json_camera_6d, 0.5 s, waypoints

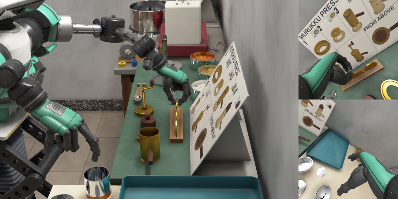R -178 118 1036, 4 89 45, 98 5 -20, 96, tips 15 -12 123, 24 105 124, 6 106 125, -10 40 66, -21 39 60. L 93 6 1550, 4 89 45, -100 1 7, 4, tips 16 -39 122, 23 -57 123, 6 -59 123, -10 -40 64, -21 -39 58. Camera 803, -4 -89 -45
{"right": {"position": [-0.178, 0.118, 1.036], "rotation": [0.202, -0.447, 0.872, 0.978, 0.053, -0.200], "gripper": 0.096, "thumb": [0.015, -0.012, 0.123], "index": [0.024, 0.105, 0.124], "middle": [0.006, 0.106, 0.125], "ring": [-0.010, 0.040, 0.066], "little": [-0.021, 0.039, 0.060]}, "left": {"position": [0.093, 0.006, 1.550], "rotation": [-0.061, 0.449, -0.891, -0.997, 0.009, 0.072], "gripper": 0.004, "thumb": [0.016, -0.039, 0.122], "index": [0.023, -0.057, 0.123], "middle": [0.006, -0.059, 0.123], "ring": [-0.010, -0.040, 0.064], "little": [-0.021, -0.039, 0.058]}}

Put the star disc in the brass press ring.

{"right": {"position": [-0.178, 0.118, 1.035], "rotation": [0.203, -0.447, 0.871, 0.978, 0.053, -0.200], "gripper": 0.096, "thumb": [0.015, -0.012, 0.123], "index": [0.024, 0.106, 0.124], "middle": [0.005, 0.106, 0.125], "ring": [-0.010, 0.041, 0.066], "little": [-0.021, 0.039, 0.060]}, "left": {"position": [0.093, 0.015, 1.556], "rotation": [-0.061, 0.449, -0.891, -0.997, 0.009, 0.072], "gripper": 0.016, "thumb": [0.015, -0.031, 0.125], "index": [0.024, -0.062, 0.126], "middle": [0.006, -0.062, 0.125], "ring": [-0.010, -0.040, 0.065], "little": [-0.021, -0.038, 0.059]}}
